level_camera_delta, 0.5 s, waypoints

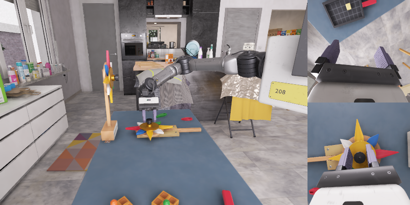R -24 323 772, 6 77 -64, -100 -1 -10, 38. L 308 111 203, -24 95 20, 60 -2 80, 94. Base. Camera 1159, 0 30 95, 100 1 0

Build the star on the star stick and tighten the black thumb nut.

R502504497539471509500 L500500500 B500500500
